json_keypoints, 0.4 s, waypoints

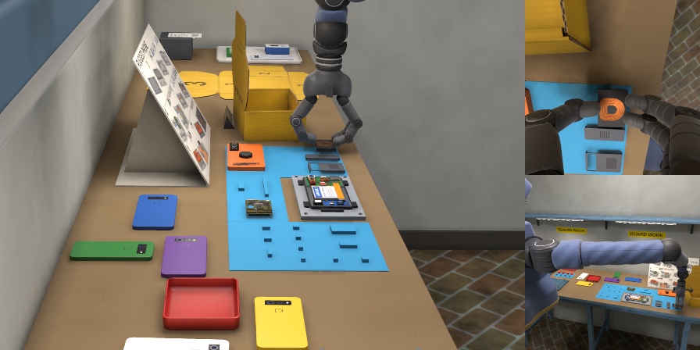R 793 -720 20, 0 0 -100, -97 -26 0, 35, tips 0 -29 159, 15 28 160, -15 28 160. Base. Camera 514 1229 622, 20 -92 -33, -97 -22 3
{"arm": {"points": [793.3, -720.6, 139.6, 819.8, -713.3, 19.6, 766.9, -727.6, 19.6], "thumb": [0.0, -29.5, 158.7], "index": [15.2, 27.6, 160.1], "middle": [-15.2, 28.1, 159.9]}, "base": [0.0, 0.0, 0.000]}

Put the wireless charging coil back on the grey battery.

{"arm": {"points": [792.5, -718.1, 149.4, 811.5, -712.5, 29.4, 773.0, -723.2, 29.4], "thumb": [0.0, -27.4, 157.7], "index": [15.2, 26.4, 159.2], "middle": [-15.2, 25.9, 159.8]}}
